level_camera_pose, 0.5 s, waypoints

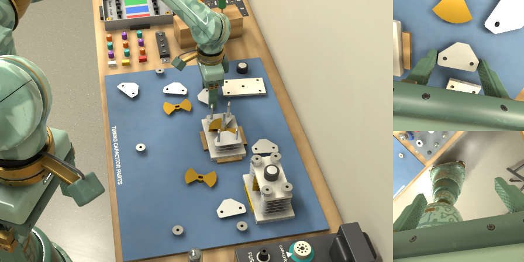R -178 556 362, 0 100 0, -30 0 -95, 110. L 32 978 1043, 0 100 0, -20 0 98, 67. Base. Camera 1864, 0 73 68, 100 0 0
R455639340500600500470500405110 L508745511500600500480500598067 B500500500

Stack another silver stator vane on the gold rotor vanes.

L508741511500600500480500598051 B500500499
